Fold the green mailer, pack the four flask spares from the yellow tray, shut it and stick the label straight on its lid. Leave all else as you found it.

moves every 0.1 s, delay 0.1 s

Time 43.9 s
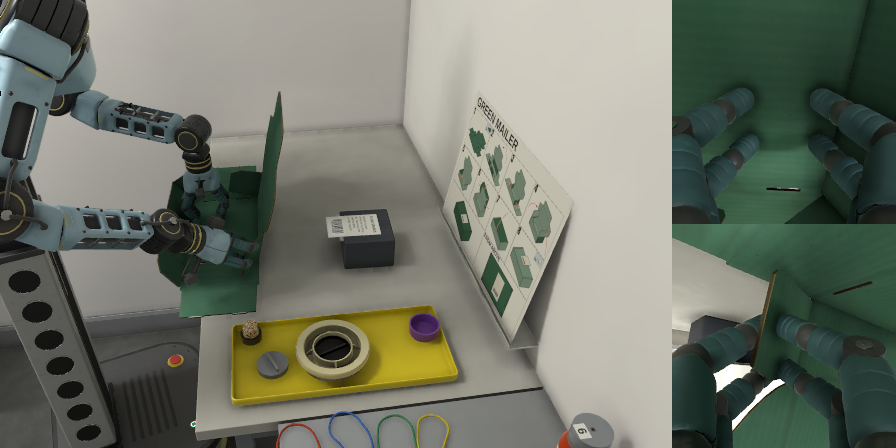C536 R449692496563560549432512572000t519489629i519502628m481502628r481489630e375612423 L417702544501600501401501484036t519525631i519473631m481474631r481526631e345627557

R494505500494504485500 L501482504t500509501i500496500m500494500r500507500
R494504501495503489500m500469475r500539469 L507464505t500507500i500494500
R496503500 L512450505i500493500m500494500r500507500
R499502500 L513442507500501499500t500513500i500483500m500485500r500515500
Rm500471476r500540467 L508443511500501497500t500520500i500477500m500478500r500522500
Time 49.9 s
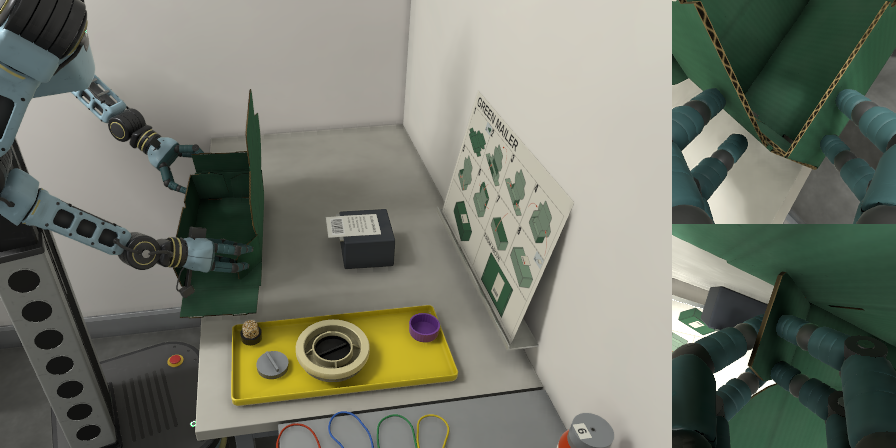C536 R446694495579542544441532574000t519489629i519502627m481497626r481485631e355614454 L410687562579549463439554442070t519541631i519455630m481466631r481535631e315609605

R503503499498500505500 L505510497517509513500t500498500
R505501499498500508500 L504510499517508514500t500498500i500509500
R506500500498501509500 L503508500518508515500t500498500m500501500
R505500501498501507500 L502507501517507515500t500497500i500505501m500495500r500505500
R503501501 L501505501512504511500m500494500r500505500
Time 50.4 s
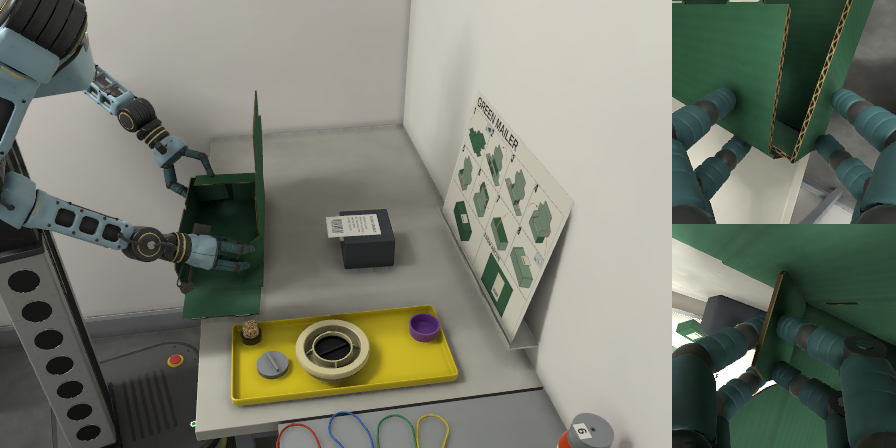C536 R447693495575550543439529574000t519489629i519502628m481498626r481486631e355614449 L410690561563571469423552464062t519538631i519460630m481468631r481531631e318610606

L500504501506502506500i500506501m500494500
L500504500i500507501
Li500509501m500496501
R501500500500500500500 L501500500500500500500m500498501
Li500510500m500501500
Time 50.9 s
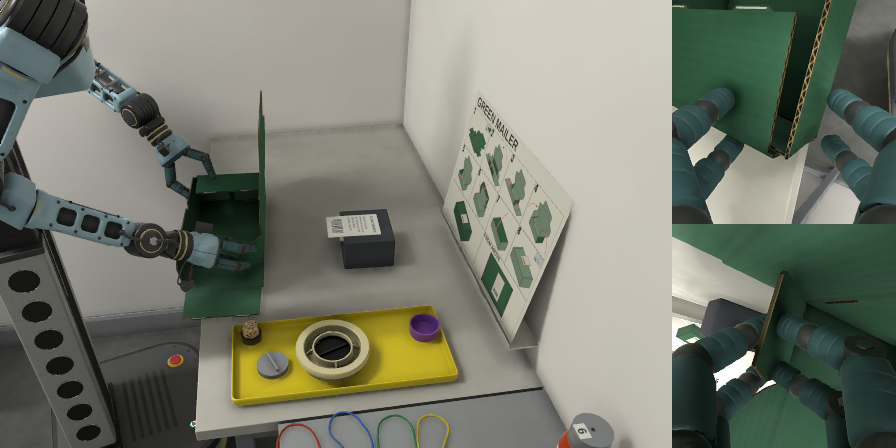C536 R447693495575551543439528574000t519489629i519502628m481497626r481486631e356614447 L410690562558577473419550469061t519536631i519460631m481461631r481536631e319610606

Li500510500
Li500510500m500503500
Li500509499
Ri500468473m500473476 L499503500i500509499
R500502500 L499506500505501505500i500509499
R500503501498500501500 L498509500509503510500
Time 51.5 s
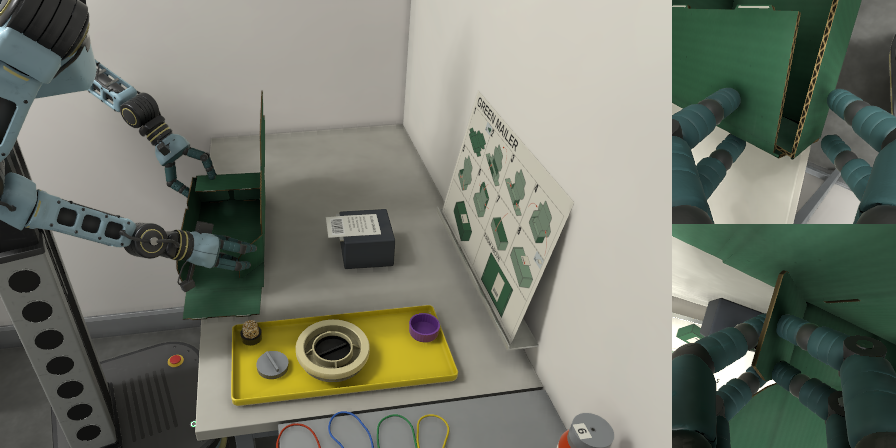C536 R448693495575551543439527574000t519489629i519502628m481498626r481486631e356614447 L411689561559576473420551469057t519536631i519463631m481463631r481536631e319610606

R500504501 L497509501509503510500
L498508501506502507500
Li500512500
Li500514500
Li500515500
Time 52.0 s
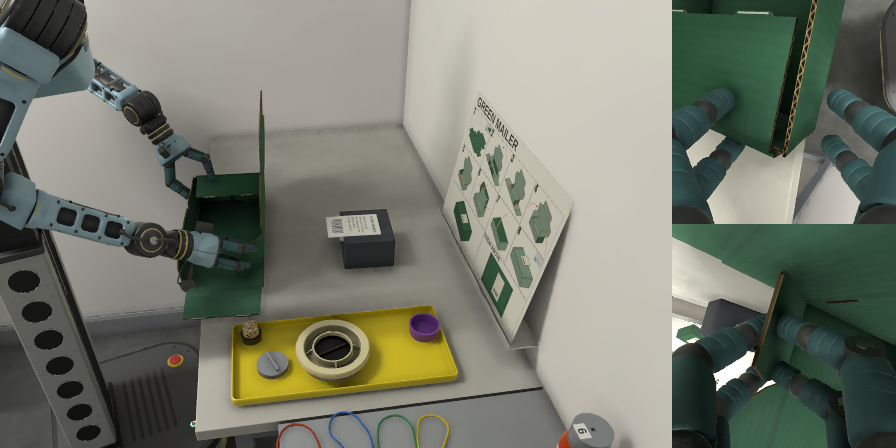C536 R447693495575551542439528574000t519489629i519502628m481497626r481486631e356614447 L410690562553582478416548475061t519536631i519459631m481463631r481536631e320612605

Li500516500m500501499
L500508501505501508500i500517500m500502499
L500509501509502513500
L500511501512503518500i500518500
L500510502513503519500i500516499
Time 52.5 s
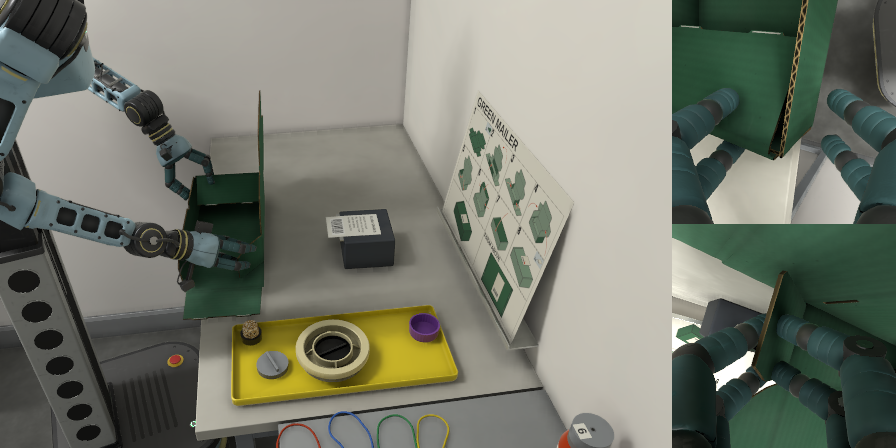C536 R447693495575551542439528574000t519489629i519502628m481497626r481486631e356614447 L410692562546587483412543479056t519536631i519464631m481464631r481536631e322613605

L499511503514503520500
L499512503513502519500i500509499m500500501
R500503500 L500513505513501518500i500505499
L500513506513501516500i500501500
L501508506515500513500i500498500
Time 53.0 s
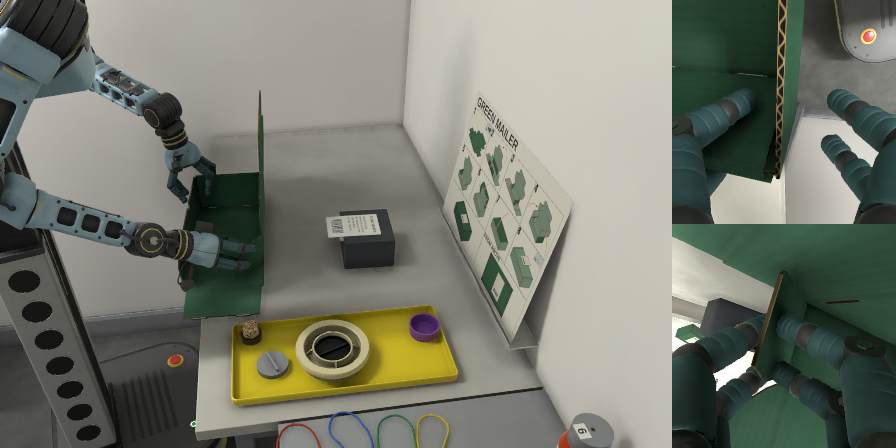C536 R447693495575551543439528574000t519489629i519502628m481498626r481486631e356614447 L409696563521598500403521488045t519536631i519475631m481464631r481536631e333619600

L499503506517500510500i500496500
L499500507520499508500i500494501
L500498508522500506500i500494502
L500496507523500505500i500493502
R502504499499500501500t500521489i500471478m500476481r500536477 L500496505522500504500i500492502
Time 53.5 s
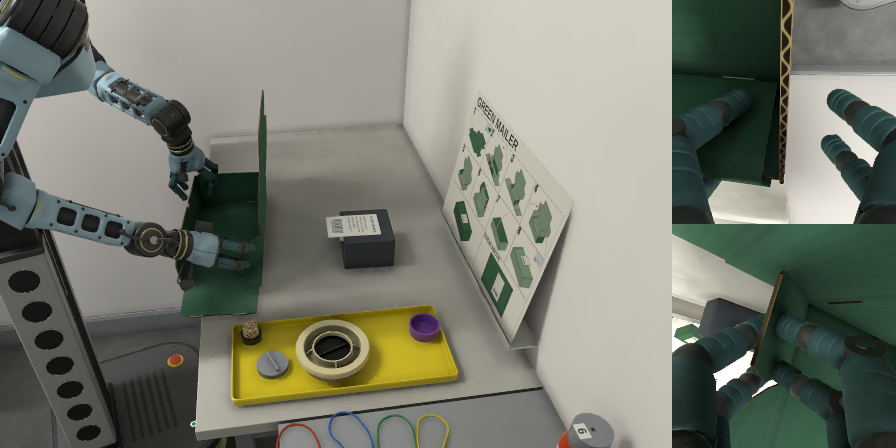C536 R447693496574551543438528574000t519489629i519502628m481498626r481486631e356614447 L408696566509597525401511492049t519536631i519471630m481463631r481536631e341623593

R504502497500495503500t500509496i500487492m500489493r500517493 L500499503515500502500i500492501
R507501495502489506500t500499500i500501500m500501500r500499500 L500505501506500500500i500491501m500502499
R510500494504485509500t500497500i500503500m500503500r500497500 L500510500497500499500i500491501
R510499494504484510500t500496500i500505500m500504500r500495500 L501512500493500499500
R508499495503488508500t500492500i500516502m500518503r500492500 L500510499494500500500i500490501
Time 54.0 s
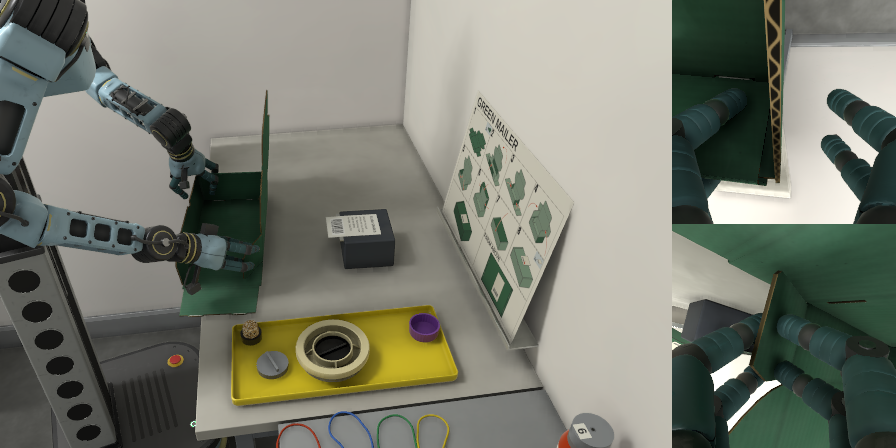C536 R449693495564554554428521566002t519485630i519504628m481500627r481483631e365614433 L408696567508593535401511493054t519536631i519466631m481462631r481536631e344625589

R504500496501493505500t500490501i500516503m500523504r500494500 L500508500m500503500
R501500499t500493501m500519503r500497500 Lm500503500
Rt500499501m500509502 Lm500504501
Ri500503501
R500499500i500502501 Li500497500
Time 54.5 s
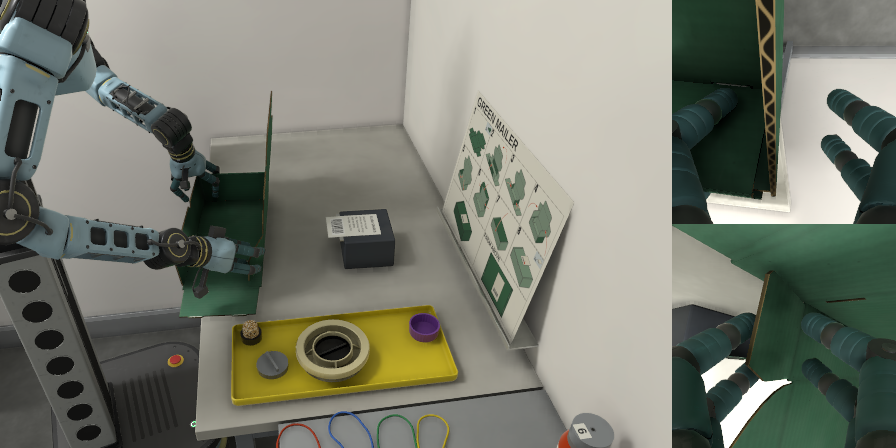C536 R450693493556557560421515560027t519477631i519520631m481521630r481478631e378611420 L409698567509595531401512492059t519536631i519461632m481462630r481536631e343624591

R498494492 Li500498500
R495487483i500501500 Lm500505501
R492481476 Li500499500
R492480473
R494485481
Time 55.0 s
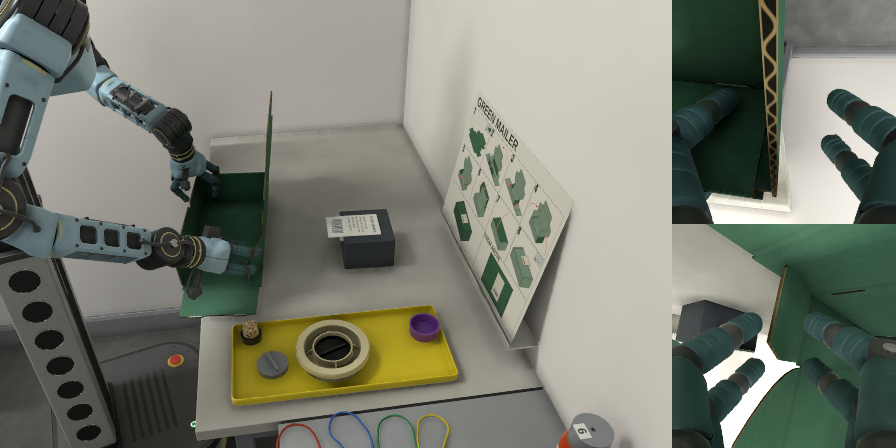C536 R449688487556557560421515560027t519478631i519521631m481521631r481478631e377607416 L409698567509595531401512492058t519536631i519462631m481463631r481536631e343624590

R496492492t500503500i500496500m500497500r500504500 Li500499500m500505500
R493492514t500505500i500495500m500495500r500505500 Li500500499
R487487535r500505500 Lm500506500
R481483551t500505500i500495500m500495500r500505500 Li500501500
R478480557t500505500i500495500m500495500r500505500
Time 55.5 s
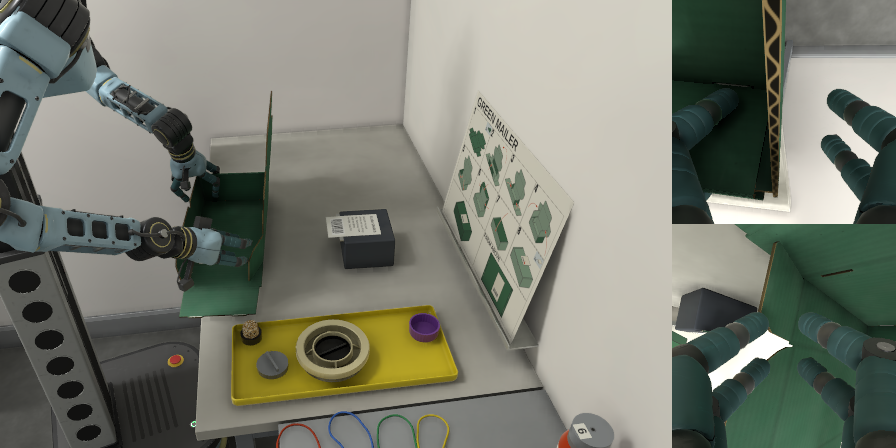C536 R445683491556557560421515560018t519483631i519517631m481517631r481482631e373603414 L409698567509595531401512492058t519536631i519462631m481464631r481536631e343624590

R478480559t500505500i500495500m500495500r500505500
R480480559500499500500t500505500i500495500m500495500r500505500 Li500502500
R486485560496493502500t500505500i500495500m500495500r500505500e516522518
R493490561490487504500t500505500i500495500m500495500r500505500
R498495560485481506500t500505500i500495500m500495500r500505500 Li500502500m500504501
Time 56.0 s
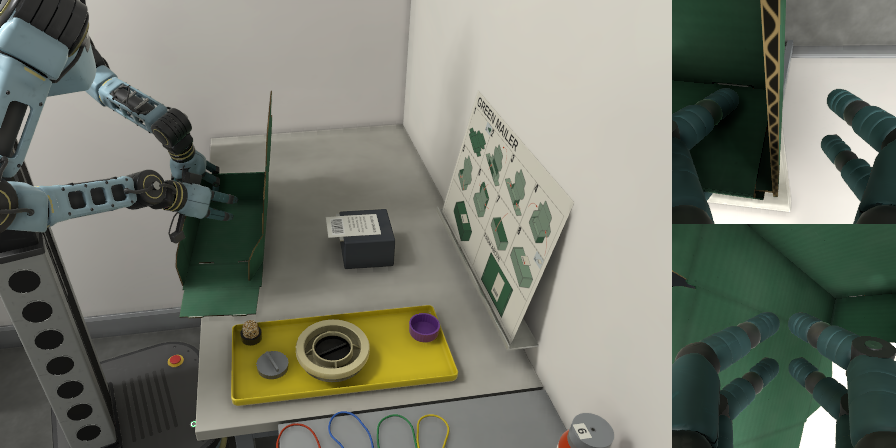C536 R436675517554559560419516557004t519490631i519510631m481510631r481489631e369610424 L409698567509595531401512492058t519536631i519462631m481464631r481536631e343624590

R501498558482478507500t500505500i500495500m500495500r500505500 Li500503500
R503500557480477508500t500502499i500497499m500498499r500503499
R503500558480476508500t500510495i500484492m500485492r500516492e564523555
R503499559480476508500t500509496i500486494m500487494r500514494e556517567 Lm500503500
R503499560481476508500t500504499i500494498m500495498r500505498e549509574
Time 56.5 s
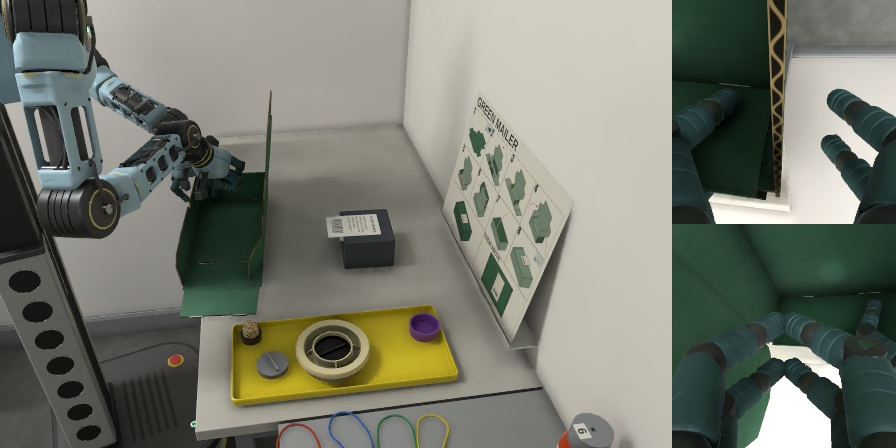C536 R436674544528580554404518523000t519495630i519506631m481506630r481494630e399624438 L409698567509595531401512492057t519536631i519463631m481465632r481536631e343624591

R504500558482478508500t500503499i500495498m500496499r500504499
R504502554484481507500t500502499i500495498 Lm500502500
R504506545489487504500m500496498r500504498 Li500503500
R505509535i500495498 Li500503501
R503509521
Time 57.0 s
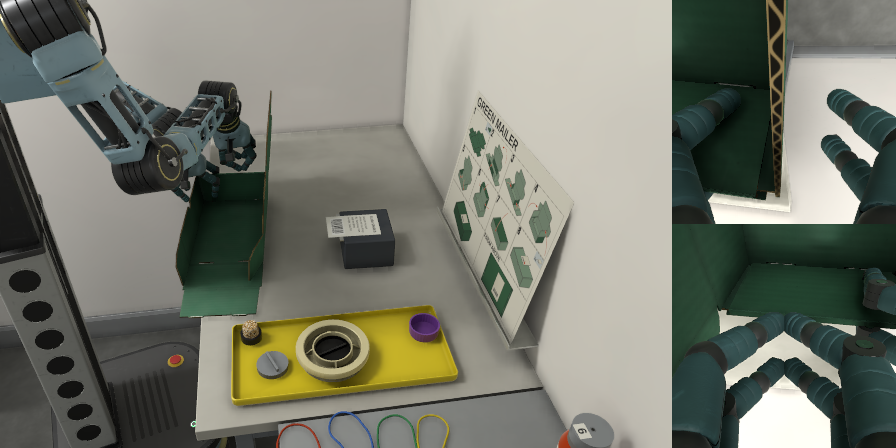C536 R438676567507592538401511491000t519494631i519506631m481506631r481494631e416624470 L409698567509595531401512492057t519536631i519463631m481465631r481536631e343624590

Ri500496498r500504498 Lm500501500
Li500503500
hold
Lm500501500
hold
Rr500503498
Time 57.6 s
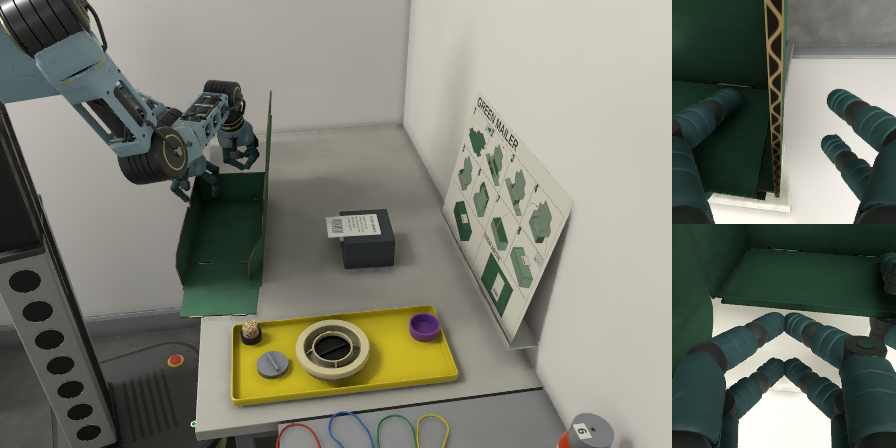C536 R438678571507592538401511491000t519494631i519507631m481506630r481493631e417623476 L409698567509595531401512492057t519536631i519463631m481464631r481536631e343624591

Rm500497498 Lm500501500
R499500498t500502498
Rt500502499
Ri500496498
Lm500501500
R500499500 Li500504500m500501500
Lm500501500
R501499500 Lm500500501
R504500499500502501500 Lm500499500
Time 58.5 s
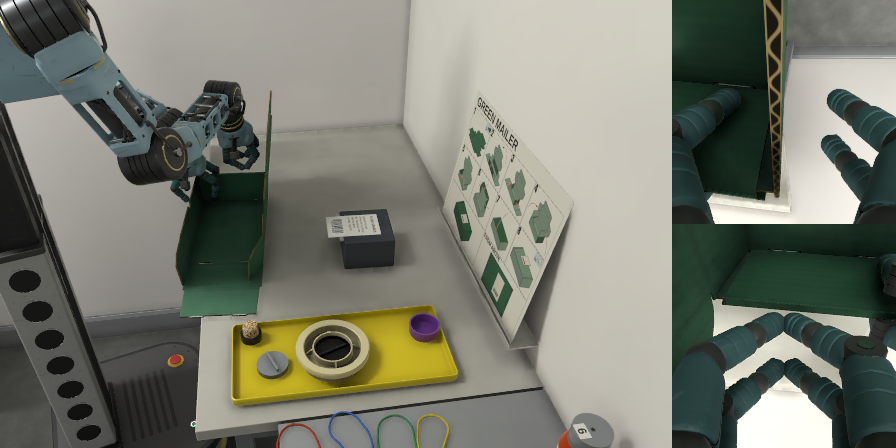C536 R438678571507592538401511491000t519494631i519506631m481507630r481493630e417623476 L409698567509595531401512492057t519536631i519463631m481464631r481536631e343624591

R506502499501503501500 Li500504499
R504507499t500502499 L498504500500500502500m500501500
R501510499i500497498 L498506500m500501500
R499512499 L498507500499500501500i500504500
R499512499 Lm500502500
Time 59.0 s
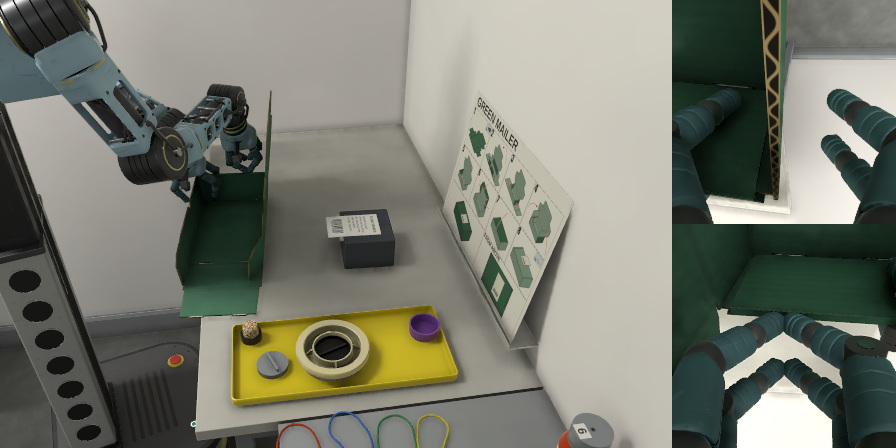C536 R440680571507592538401510494000t519493631i519506630m481507630r481493630e417623476 L409698567509595530401512492056t519536631i519464631m481462631r481536631e343624591

R500512499t500505498i500494498m500493497r500507497 L499506499498500502500
R501512500t500516492i500479488m500477487r500523487 L500506499497501502500m500505500
R501512500t500525484i500466475m500465474r500535473 L500505499496501502500
R501512500t500528482i500464471m500463470r500538469 L500505499496501502500m500506501
R500511500 L500504498496501502500i500501500m500506501
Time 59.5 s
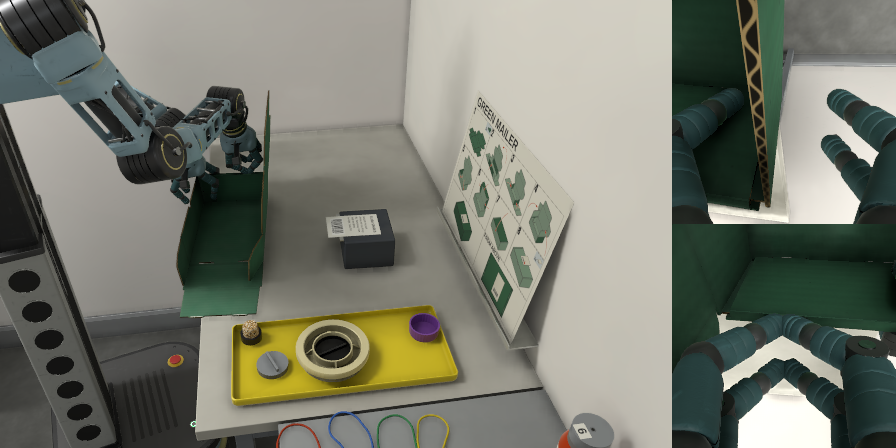C536 R440681571507592538401511493000t519494629i519504628m481505629r481495630e417622477 L408699567510596526401513491054t519536631i519466631m481462630r481536631e342624591

L500503498497501501500m500506501
Ri500464472 L500502498496501501500e501499505
Rm500463470 Li500499500
L500502499498500501500i500498500
Lm500502500
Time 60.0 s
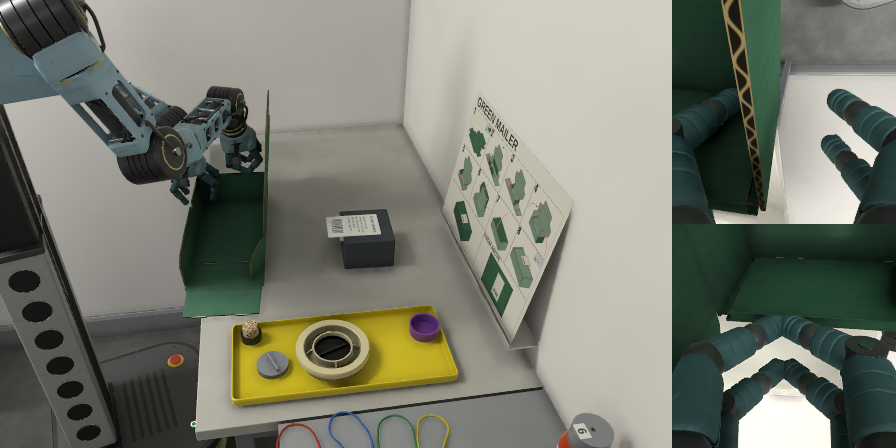C536 R440681571507592538401511494000t518495629i519504628m481504629r481495630e417623477 L408700566509597522401511491054t519536631i519466631m481466631r481536631e342624593

Li500498500m500501500
L501501499
L501501499500501500500
R499510500 L500497498497501499500t500502500i500497500m500497500r500502500
R496507500500498501500 L498489496491501498500
R494500501500497501500t500525485i500466475m500465473r500535472 L496479495487501497500m500496500
R495488501t500509494i500484490m500483488r500517488 L494469496486501496500m500496500
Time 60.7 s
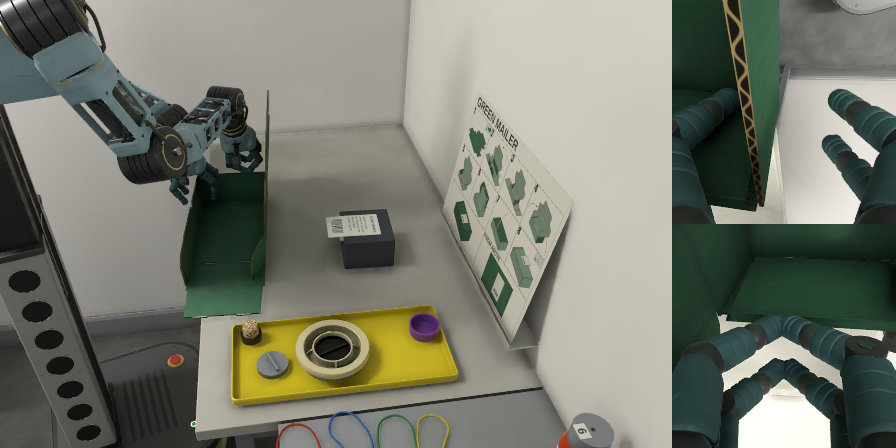C536 R440681571507592538401511493000t518494629i519503628m481504630r481495630e417623477 L408699566510598517401512491058t519537631i519463631m481465631r481537631e340623595

R495479492t500484501i500515501m500513500r500487500 L492463497489500497500
R493480470500500500500t500474501i500530502m500529501r500471501e496505470 L492456497493500499500m500499500
R490489448499500500500t500475502i500530503m500529502e492507451 L495459495497500501500t500498500i500503500m500503500r500497500
R489496435t500483501e490505441 L504471492499501504500t500488499i500518498m500518498r500482498
R489498432498500501500t500493500e491501438 L511486490499501506500t500497500i500504500m500504500r500496500
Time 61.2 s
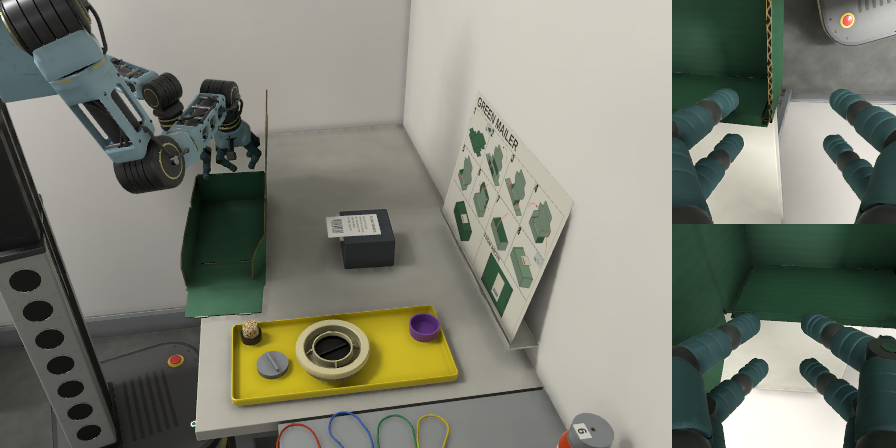C536 R437675563506593537401510491036t518473631i519524631m481525631r481475631e416624468 L405683565513599502402513489059t519538631i519462631m481462631r481538631e333618602

R489499432 L517494490499501508500t500499500
R489499433497500501500 L518496491499501508500i500494501r500506501
R489499433 L517496490499501508500
R488498433 L514497491500501506500
R487498432498500500500e492470438 L508498494
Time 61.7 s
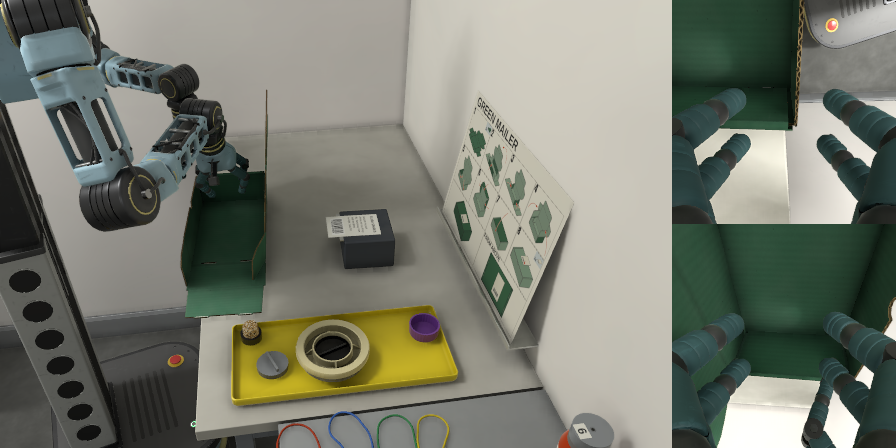C536 R433674533506593535401509491052t518466631i519534631m481534631r481466631e413622439 L412678560502600500400502491051t519534631i519467631m481467631r481533631e344622597

R487498432497500501500e493464441
R488498432 L500500500500500500500
R490499442 L499500501
R493499464498499500500
hold
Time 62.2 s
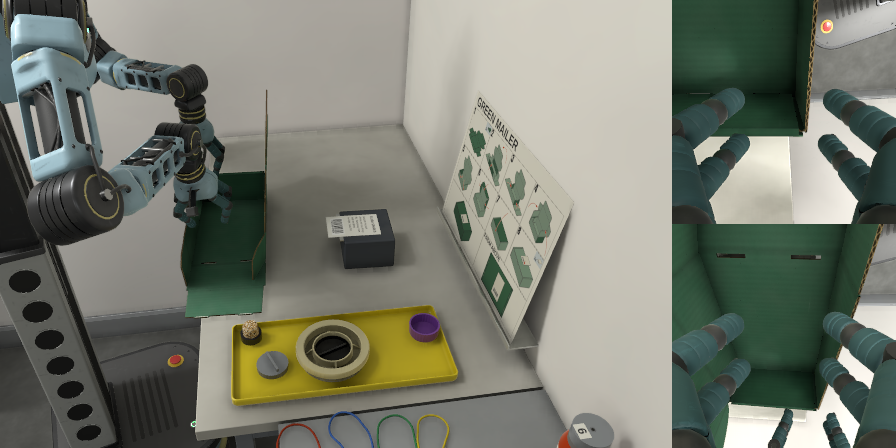C536 R428673504505594533401508491052t518466631i519534631m481534631r481466631e411605413 L414678559499600501400499491052t519534631i519466631m481466631r481534631e348623596

hold
R499500500
L499500500
hold
hold
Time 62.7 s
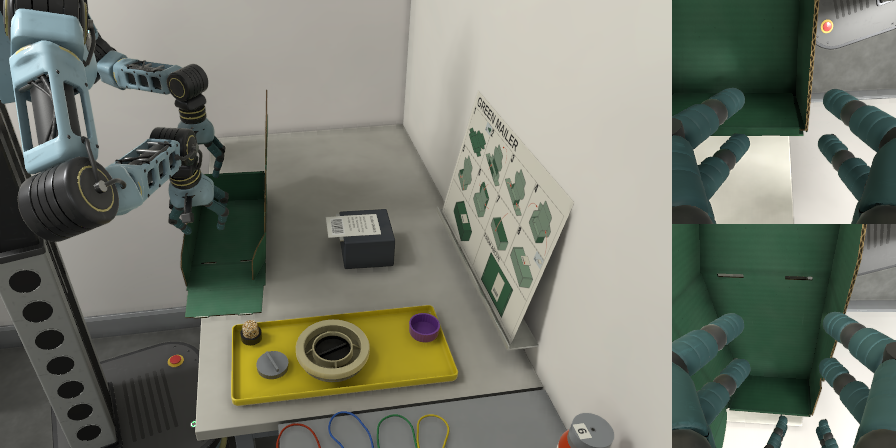C536 R427673500505595531401508490052t518466631i519534631m481534631r481466631e411601410 L414678559499600501400499491052t519534631i519466631m481466631r481534631e348623596

R498500500 L498500499
L497500499
hold
hold
hold
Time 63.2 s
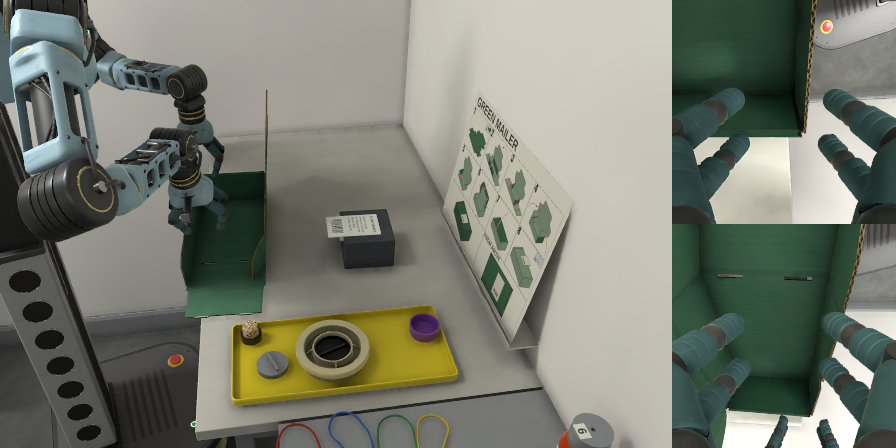C536 R427673500505595531401508490052t518466631i519534631m481534631r481466631e411601410 L414678559499600501400499491052t519534631i519466631m481466631r481534631e348623596

hold
B498504500
B494513501
B491519502
B492516501
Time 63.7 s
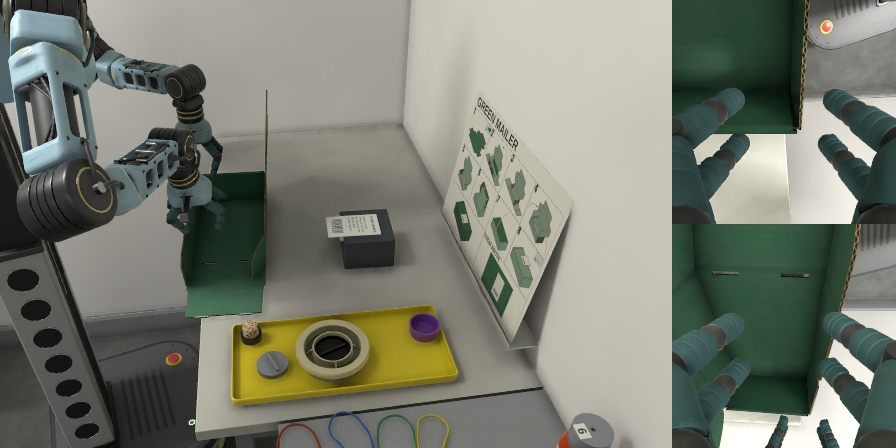C536 R425674501504595532401508490052t518466631i519534631m481534631r481466631e409601412 L412678560499600501400499491052t519534631i519466631m481466631r481534631e346623597

hold
hold
hold
hold
hold
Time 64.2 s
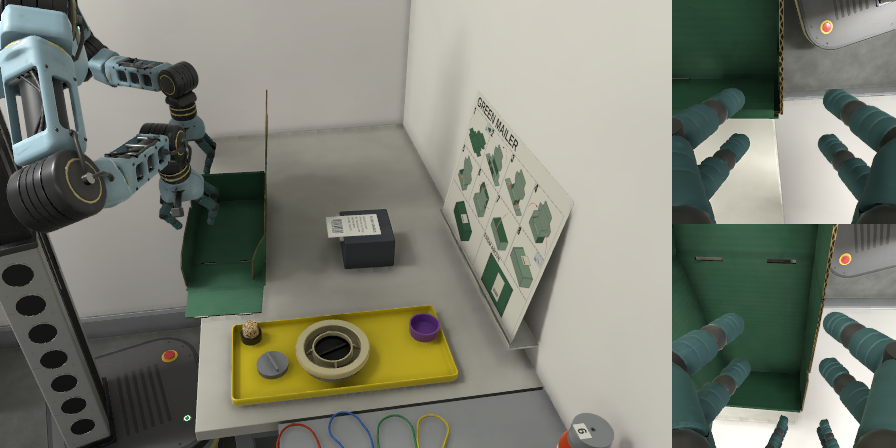C536 R422674504505595532401508490052t518466631i519534631m481534631r481466631e406601415 L409678563499600501400499491052t519534631i519466631m481466631r481534631e342623600

hold
hold
hold
R500500499
hold
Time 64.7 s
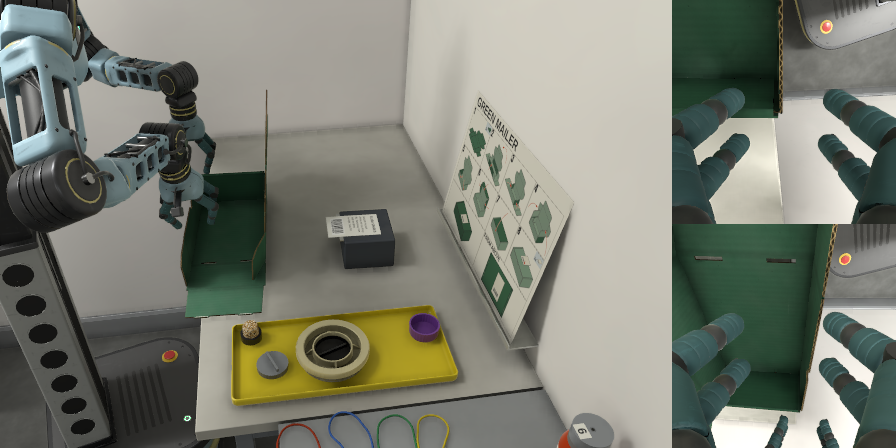C536 R422673505505595531401508490052t518466631i519534631m481534631r481466631e406601415 L408678563499600501400499491052t519534631i519466631m481466631r481534631e342623600

hold
hold
R510503482500501499500 L518500491
R522507463500502499500 L539501481
R530516449501504499500 L555501472499500499500
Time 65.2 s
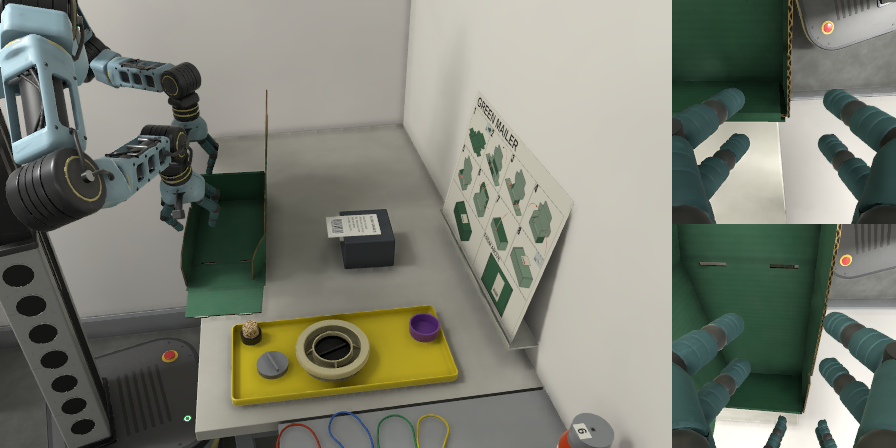C536 R423674501505595531401509491052t518466631i519534631m481534631r481466631e406600414 L412678562499600501400499491052t519534631i519466631m481466631r481534631e343623599

R530524447501505499500 L556504471
R527530448501506499500 L546517474
R525530450500506499500 L532533479
R529528454500506499500 L516548485
R535525460500506498500 L506554489
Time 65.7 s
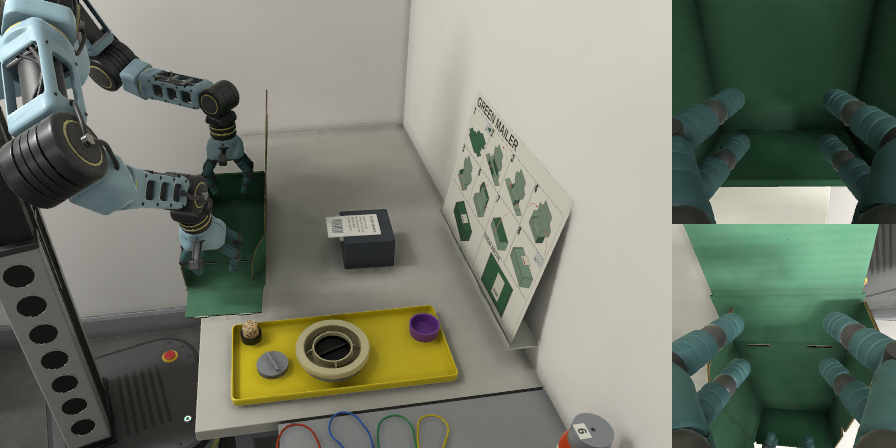C536 R437686478509594532400509499052t518466631i519534631m481534631r481466631e412584406 L433686550499600500400499491052t519534631i519466631m481466631r481534631e364623585

R547517475 L500545494
R553509490 L499530498
R540502500500501500500 L498518500
R519499502 L498513501
L498509501
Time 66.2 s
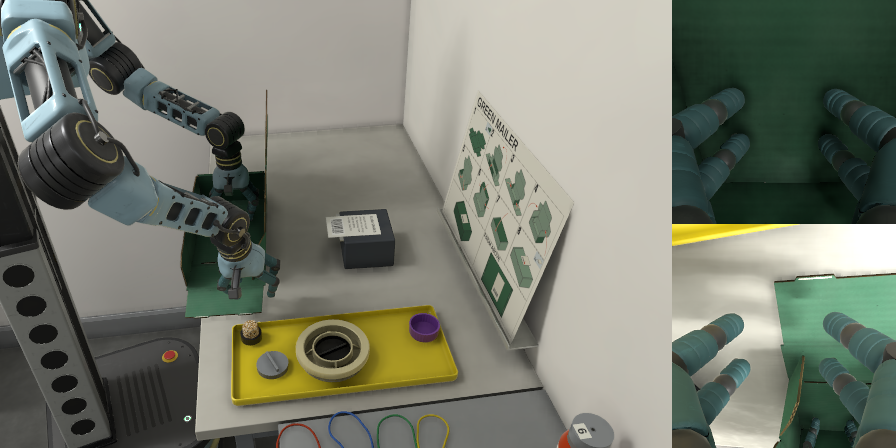C536 R456692470511594532401510503052t518466631i519534631m481534631r481466631e416586409 L434702548500600500400500491051t519534631i519466631m481467631r481535631e368622579

hold
Lt500501500m500499500
hold
hold
hold
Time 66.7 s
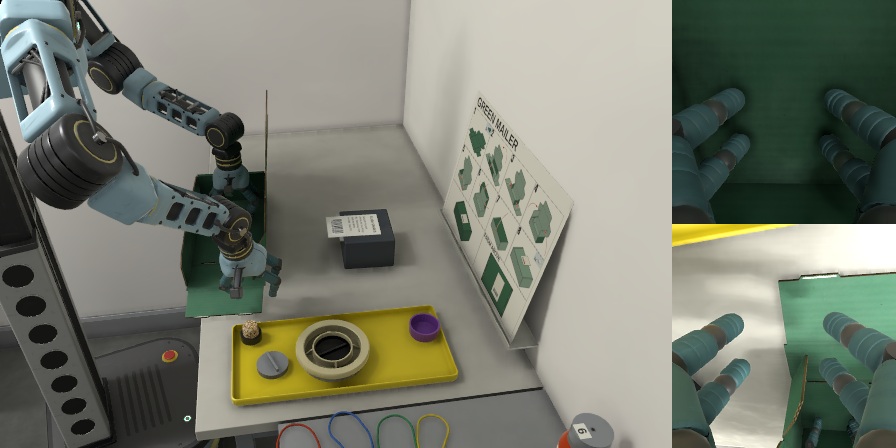C536 R456692470511594532401510504052t518466631i519534631m481534631r481466631e417587409 L434702548500600500400500491051t519534631i519466631m481467631r481535631e368622578

Lt500501501
R500499501 Lr500499501
R501499502
Lm500498501
hold
Li500499501
hold
Lt500502501
R499500510e496508502
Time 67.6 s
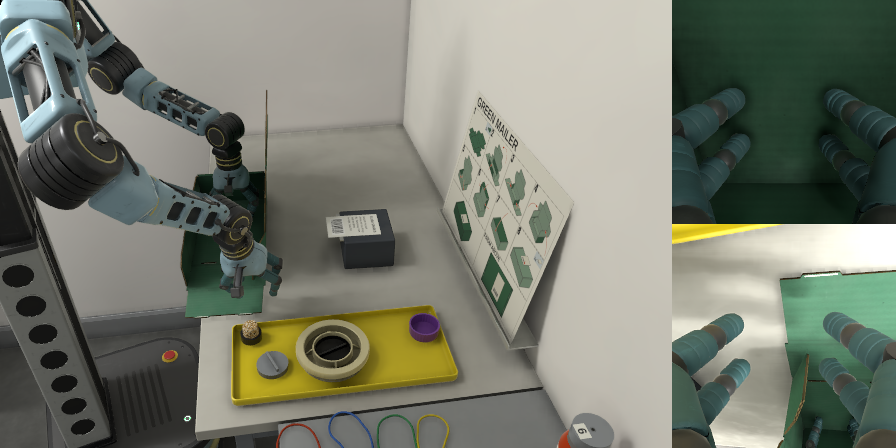C536 R456691470511594532401511504052t518466631i519534631m481534631r481466631e417587409 L434702548500600500400500491051t519534631i519466631m481467631r481535631e369622578

R497501525 Li500498500m500497500
R496502539
R495502546500499500500 Lr500499500
R488502539
R475500523
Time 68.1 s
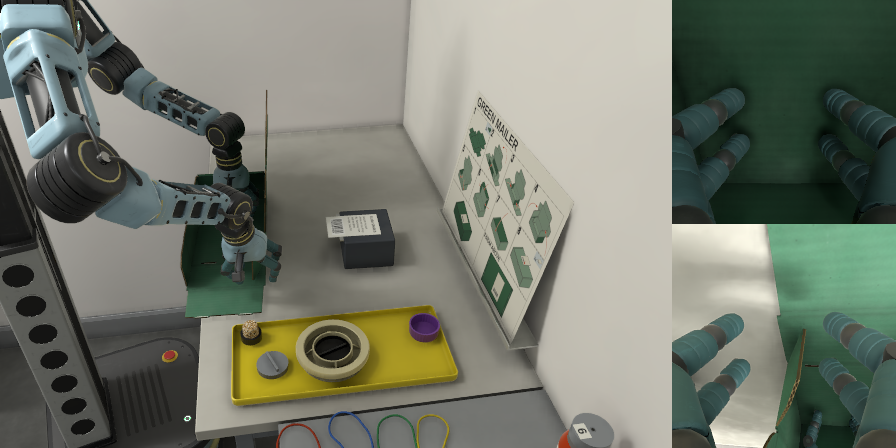C536 R455692481511594532401510503052t518466631i519534631m481534631r481466631e415595413 L434702548499600500400499491051t519534631i519466631m481466631r481534631e369622578

R464499511
R459498509 Lm500496501
R461499516 Lt500503500
R466499525
R474499533
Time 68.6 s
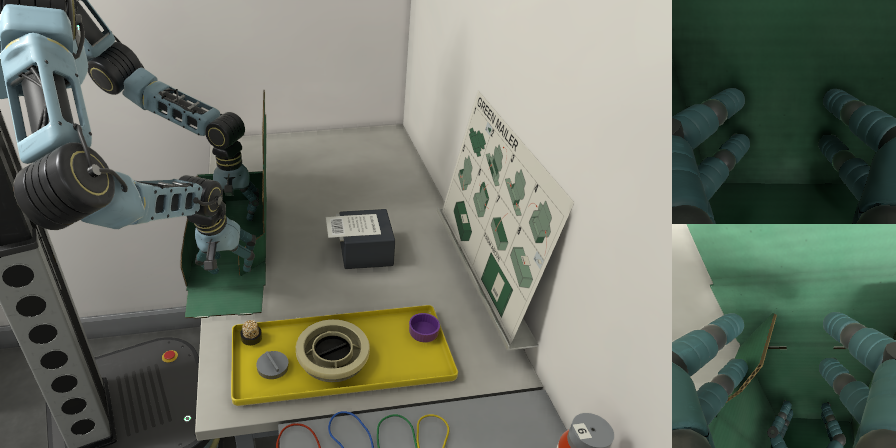C536 R440692490511594532401511503052t518466631i519534631m481534631r481464631e410598413 L434702548500600500400499491051t519534631i519466631m481466631r481534631e369622578

R483499539e487528520 Li500498501r500498501
R494500542r500503500
R505500543
R517500540r500503500 Lm500496501
R527501534
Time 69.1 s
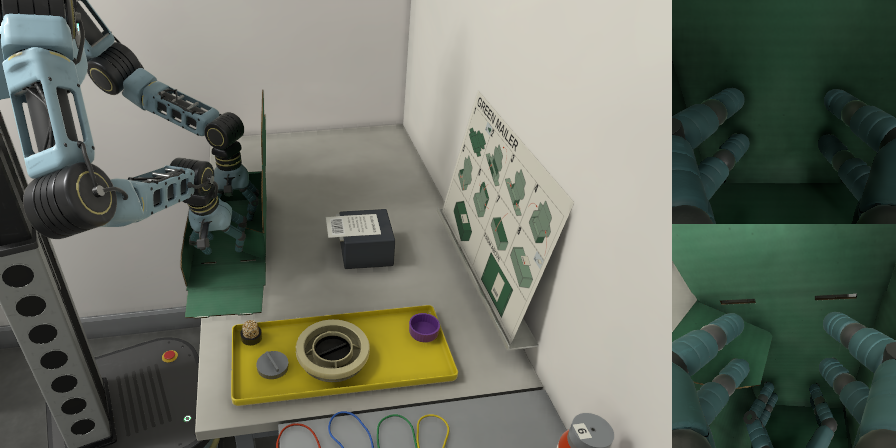C536 R435692507511594532401510503052t518466631i519534631m481534631r481466631e405610422 L434702548500600500400500491052t519534631i519466631m481466631r481534631e368622578

R526501524
R517500513
R500495502 Lr500499500
R484486492r500498500
R477472487r500497501 Li500498500m500496500
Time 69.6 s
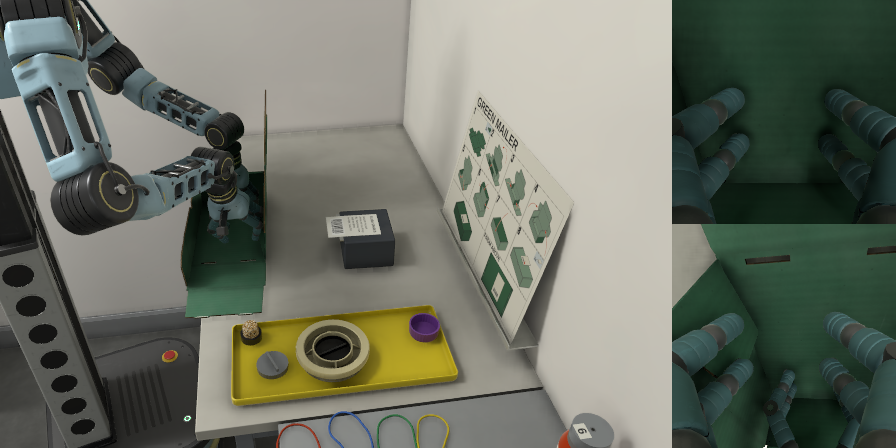C536 R442691515511594532401510503052t518466631i519534631m481534631r481469631e409615431 L434702548500600500400500491053t519535631i519466631m481466631r481534631e368622578

R482458487e496481474
R482459484500498499500e496477473
R473474476499495497500r500499500
R462490468499492495500 Lt500502501r500499501
R457498464499491494500 Lr500499501
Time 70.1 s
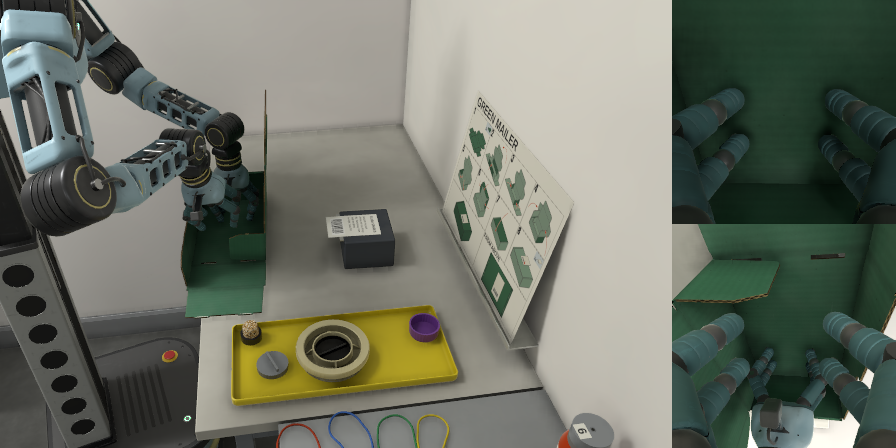C536 R431677506512594532401513499052t518466631i519534631m481534631r481466632e407606419 L434702548500600500400500491053t519535631i519466631m481466631r481534631e368622578

R456500463499491494500
R456500464498491494500
R456501465498490494500
R456501465498490494500
R461509469499491494500 Lr500500501
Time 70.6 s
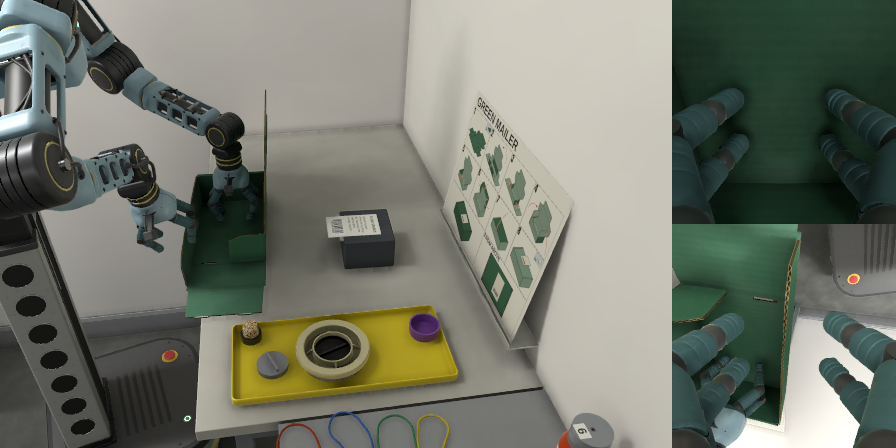C536 R412677490517593533404523485052t518466631i519534631m481534631r481465631e403590406 L434702548499600500400499491053t519534631i519466631m481466631r481534631e369622578

R470523475499493496500
R481538484499496497500 Lm500497501
R491549493
R498543498
R504526499
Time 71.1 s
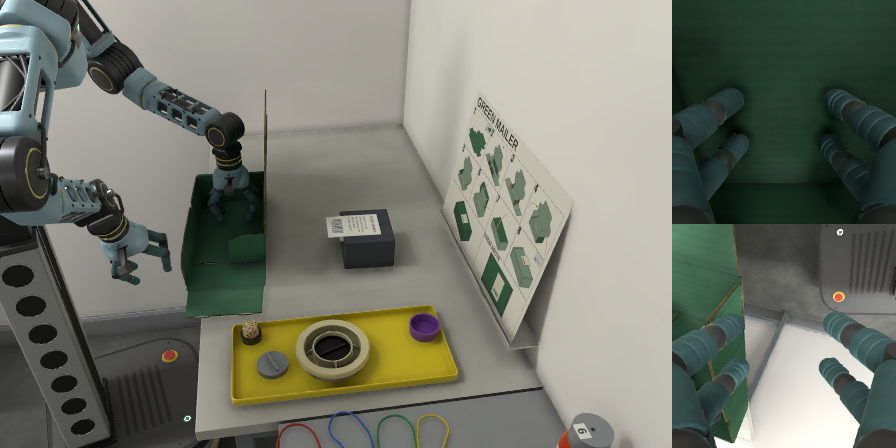C536 R401691481520592533407529477052t518466631i519534631m481534631r481466631e396589405 L434702548499600500400499491053t519534631i519465631m481465631r481534631e369622578

R514508499
R527499500 Lt500502500i500499500
R538497506 L498508501r500501500
R542497513
R539497522 Li500500501
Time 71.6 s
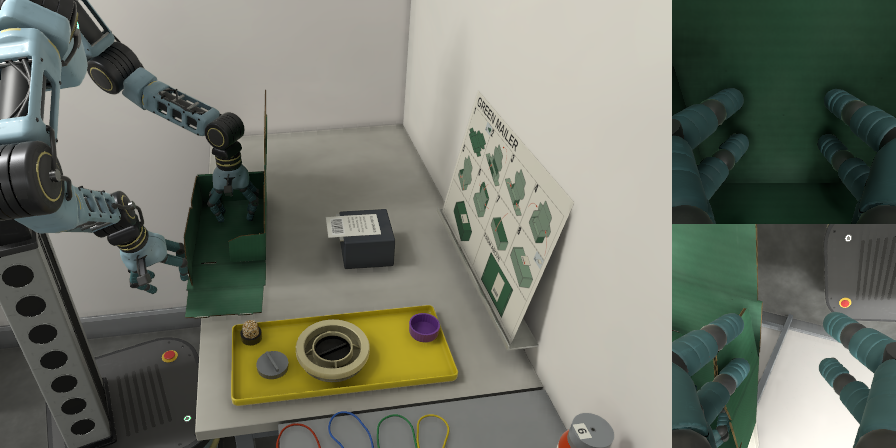C536 R411694481520592533407528477052t518466631i519534631m481534631r481466631e399592407 L434702548500600500400500491053t519534631i519465631m481465631r481534631e369622578

R532497531e510518513
R522497538r500498500e503525517
R511498543e497529520 Lm500497500
R498499544r500497500e493531522 Lt500501500
R487500542e487529523
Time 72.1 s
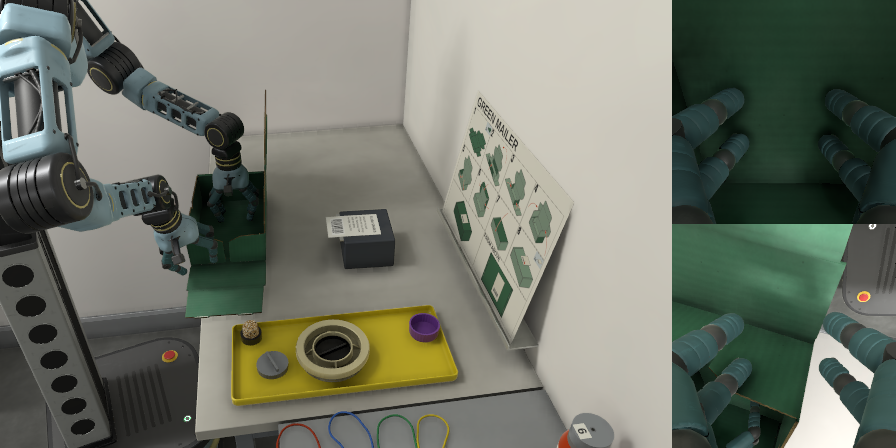C536 R422693496520592533407528477052t518466631i519534631m481534631r481467631e403600413 L434702548500600500400500491053t519535631i519466631m481466631r481534631e368622578

R477501536 Lm500498500
R467502529r500498500
R469502520
R480501510 Lt500500501
R498497502 Li500499500m500500501r500500501
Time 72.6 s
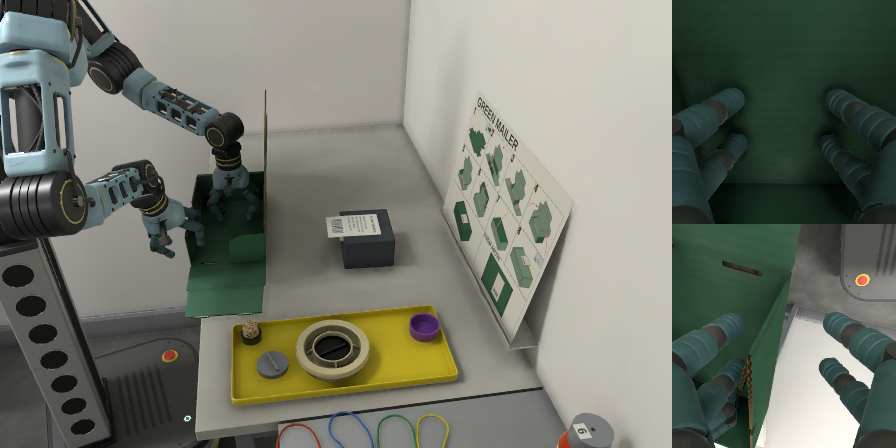C536 R411694509520592533407528477052t518466631i519534631m481534631r481464631e395611422 L434702548500600500400500491053t519535631i519466631m481464631r481534631e368622578

R514492498 Li500499500m500501500
R521482495r500503499 Li500500499
R520471494 Li500500499
R513463494r500503499 Li500501500
R508458494r500502500 Li500500501m500502500
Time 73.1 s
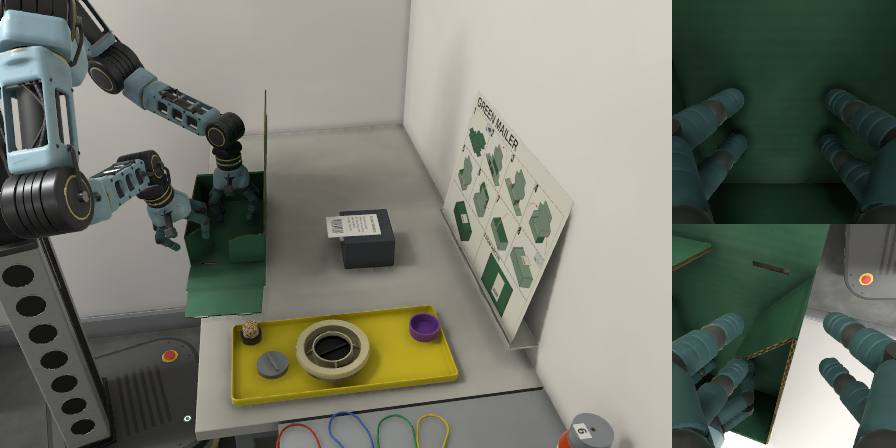C536 R416686508520592533407528477052t518466631i519534631m481534631r481465631e399609420 L434702548499600500400499491053t519535631i519466631m481464631r481534631e369622578

R505465496r500501501 Lt501499500
R503479498r500500501
Lm500502500
Lm500503500
Lt500499500
